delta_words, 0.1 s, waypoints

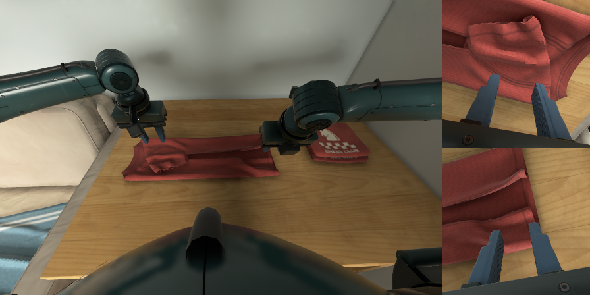R 144 333 313, -2 91 42, 100 0 4, 30. L -197 334 351, -1 98 17, -100 0 -8, 38. Base. Head -4 47. Camera 441, 0 73 68, 100 0 0

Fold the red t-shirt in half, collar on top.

R down 8 tipaway 0 open 3 L right 61 up 3 away 24 tipaway 2 cw 1 open 3 E501500
